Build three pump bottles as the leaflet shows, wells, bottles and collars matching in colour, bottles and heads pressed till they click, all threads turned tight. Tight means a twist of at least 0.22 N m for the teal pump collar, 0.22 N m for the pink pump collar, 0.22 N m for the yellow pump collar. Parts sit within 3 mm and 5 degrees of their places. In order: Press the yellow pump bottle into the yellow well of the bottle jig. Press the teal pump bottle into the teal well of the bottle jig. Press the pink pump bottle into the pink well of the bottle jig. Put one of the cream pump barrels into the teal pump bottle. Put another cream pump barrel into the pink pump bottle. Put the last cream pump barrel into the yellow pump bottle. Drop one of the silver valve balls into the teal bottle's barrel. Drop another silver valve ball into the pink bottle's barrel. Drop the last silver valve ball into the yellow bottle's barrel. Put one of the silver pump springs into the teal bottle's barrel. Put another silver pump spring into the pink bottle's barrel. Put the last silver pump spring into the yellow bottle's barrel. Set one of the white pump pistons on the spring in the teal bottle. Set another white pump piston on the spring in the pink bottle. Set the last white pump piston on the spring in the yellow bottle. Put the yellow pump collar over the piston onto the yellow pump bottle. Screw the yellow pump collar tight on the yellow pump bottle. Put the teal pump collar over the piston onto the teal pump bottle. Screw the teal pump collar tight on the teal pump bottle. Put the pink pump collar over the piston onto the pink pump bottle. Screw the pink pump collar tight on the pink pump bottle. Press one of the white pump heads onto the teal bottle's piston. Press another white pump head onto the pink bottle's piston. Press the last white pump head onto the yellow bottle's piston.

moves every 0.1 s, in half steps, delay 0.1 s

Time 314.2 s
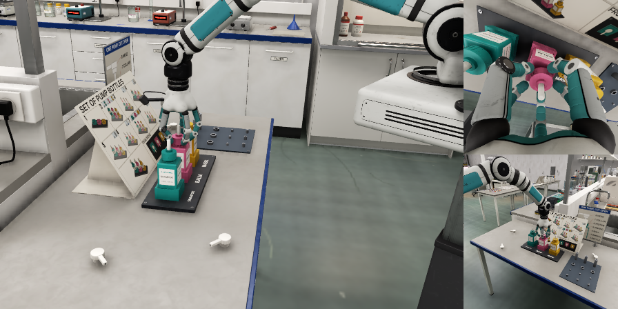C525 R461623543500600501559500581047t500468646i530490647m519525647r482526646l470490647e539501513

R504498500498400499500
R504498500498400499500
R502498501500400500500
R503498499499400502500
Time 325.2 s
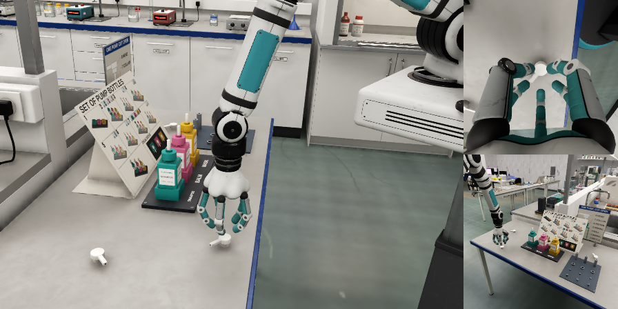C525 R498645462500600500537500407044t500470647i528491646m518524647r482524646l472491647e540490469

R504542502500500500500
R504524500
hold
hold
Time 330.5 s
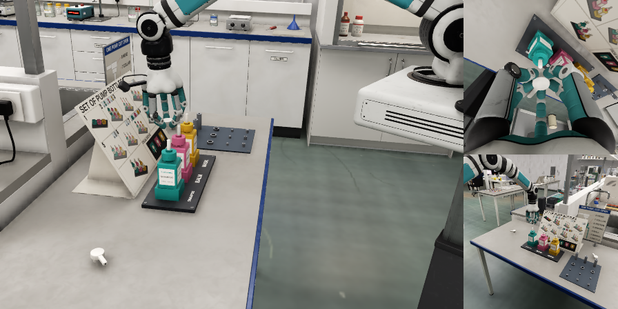C525 R457601516509599505543491590024t500481645i519494645m512516646r489517645l481495645e540490497

R500532496506504489500
R499528497505502491500
R501522498
R503514499
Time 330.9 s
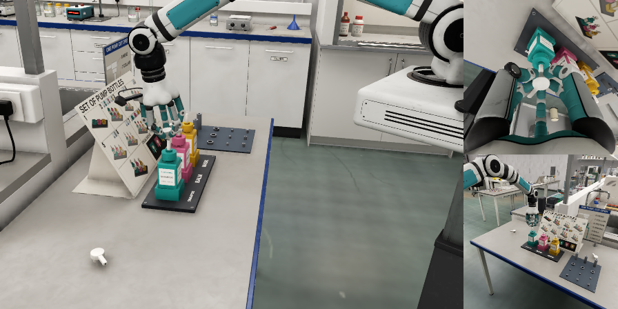C525 R456609515517598509544484588024t500481645i519494645m512516646r489517645l481495645e536498496

R506506501500500500500
R508502502
R510500503496500507500
R510500503491500516500
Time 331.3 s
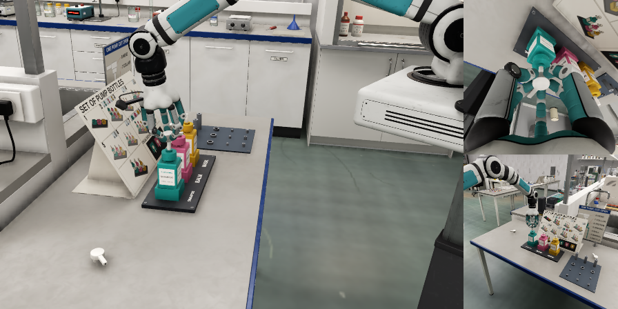C525 R457610515517598509544484588024t500481645i519494645m512516646r489517645l481495645e535500496

R509500505490500519500
R507500504491500518500
R506502501492500514500
R504502500494500511500t501529480m475466464l538511467
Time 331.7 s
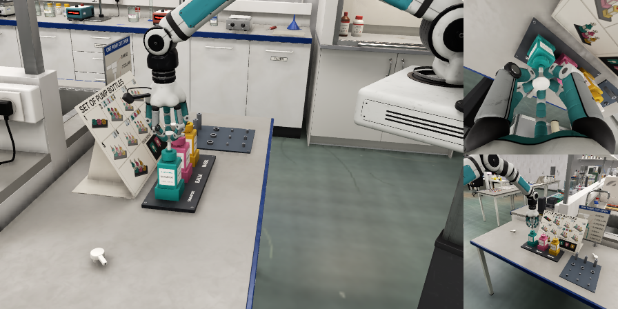C525 R458610516504600501545497589024t500481645i519494645m512516646r489517645l481495645e539492498

R504502500497500505500
hold
hold
R504506502
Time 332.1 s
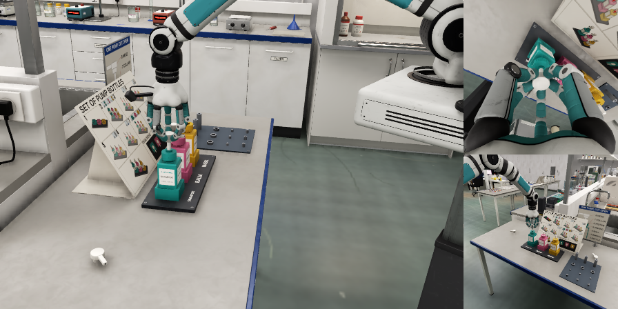C525 R458611516500600500545500589024t500481645i519494645m512516646r489516645l482495645e540490499

R504512500
R504518500
R504522500
R504522500
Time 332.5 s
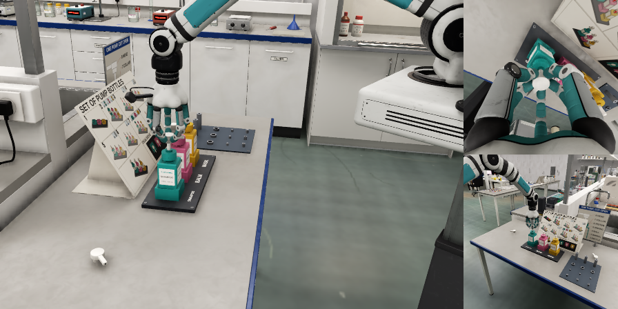C525 R458612516500600500545500589023t500481645i519494645m512516646r489516645l482495645e540490499

hold
R505508498t500529479m475466465r523466466l539512466
R505500498
R504494500
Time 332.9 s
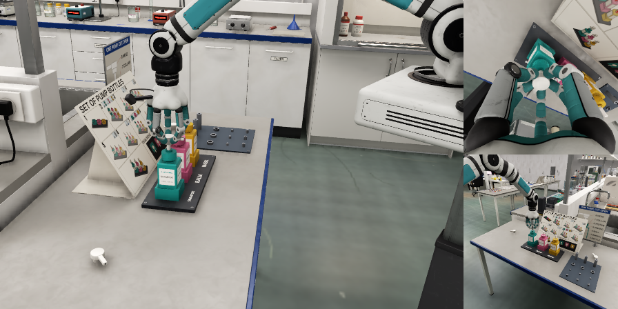C525 R458613516500600500545500589023t500481645i519494645m512516646r489516645l482495645e539491499

R504490500
R504490500
hold
hold
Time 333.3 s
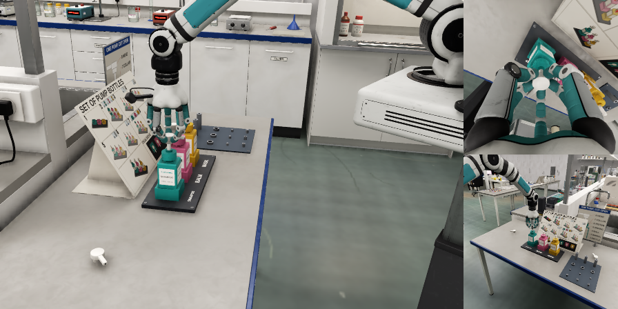C525 R458612516500600500545500589024t500481645i519494645m512516646r489516645l482494645e540490499

R503504499499498502500
R504510500
R504504502500498500500
R504500500t500523485i468510476m480472475r520473476l532510476
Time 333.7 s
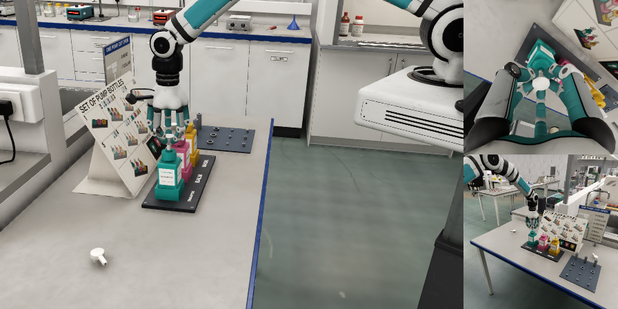C525 R458613516499600499544501590023t500481645i519494645m512516646r489516645l482494645e540490499

R503500499t500508496i488504494m492489494r508490494l512504494
Rt500499500i499500500m499500500r500499500l501500500
R504500500i501500500m500501500r499500500l500500499
R504500500t500500499r500500499l500500499
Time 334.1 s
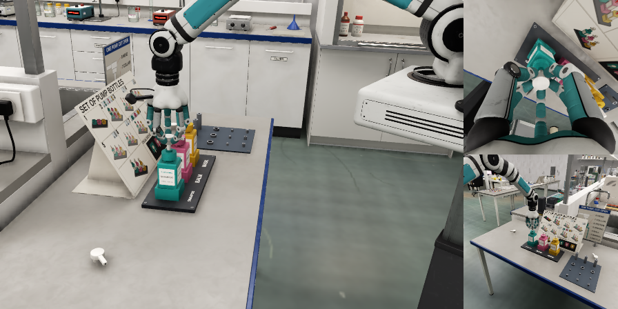C525 R458612516500600499544501590027t500478646i521494646m513518647r488517646l480494646e540491499

Rt500500499i500500499m500500499r500500499l500500499
Rt500498499i502500499m501501499r499502499l498500499
Rt500493500i506498499m504506499r496506500l493498500
Rt500492501i508497500m505507500r495507501l492497501
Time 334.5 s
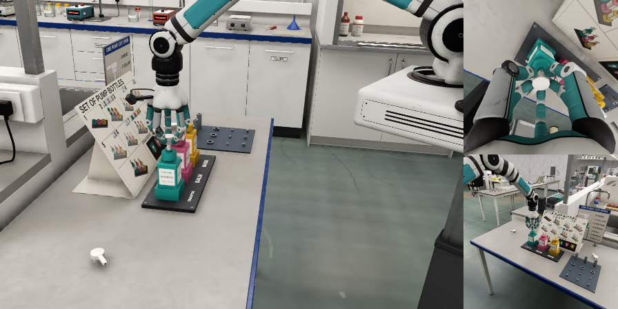C525 R458613516500600499544501590031t500477645i523493645m514519646r487519645l478493645e540491499

Rt500495502i505498501m504505501r496504501
Rm502502501l498499501
hold
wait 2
R502492501
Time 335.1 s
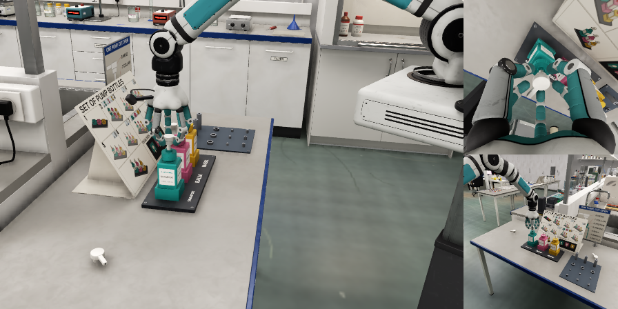C525 R458613516500600499544501590044t500470647i529491646m518525646r482524646l472491646e540491499

R502472501
R507450499
R520434497
R538426493
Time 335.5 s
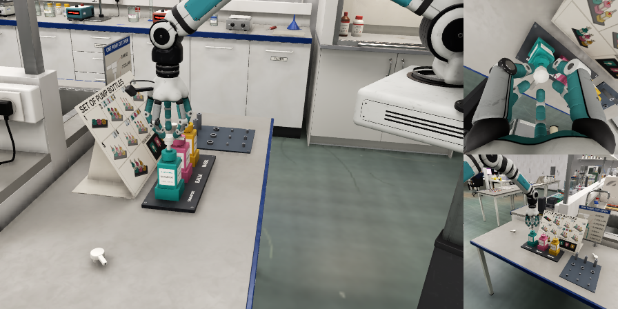C525 R458605516500600499544501590044t500470647i529491646m518525646r482524646l472491646e542487499

R556428489
R568438487
R574446485
R574456485
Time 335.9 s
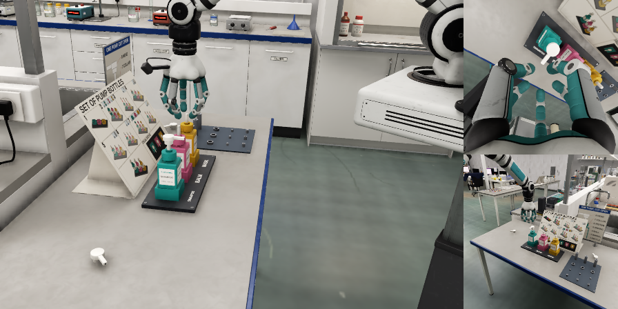C525 R471591513499600500544501590044t500470647i529491646m518525646r482524646l472491646e552472497

R561478488
R543498491
R522504496
hold
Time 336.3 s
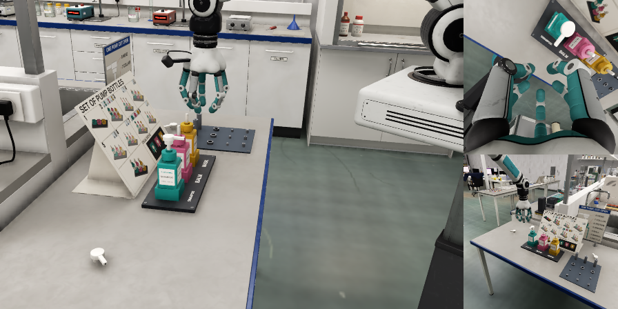C525 R482587511499600500544501590044t500470647i529491646m518525646r482524646l472491646e562463495

hold
hold
hold
B504499500
B511498500
